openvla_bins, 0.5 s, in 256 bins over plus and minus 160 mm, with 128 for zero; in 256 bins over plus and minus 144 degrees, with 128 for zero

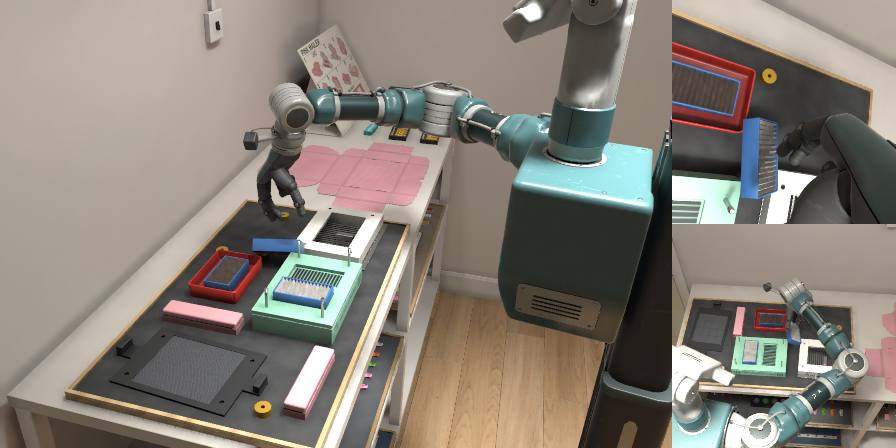R -98 -24 1300, 34 91 25, -69 6 72, 66, tips 15 6 124, 24 87 126, 6 87 126, -10 40 66, -21 39 60. Base. Camera 743, 2 -88 -48

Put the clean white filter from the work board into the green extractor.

116 127 152 121 162 141 176 128 128 128 128 128 128 128 128 128 128 128 128 128 128 128 128 128 128
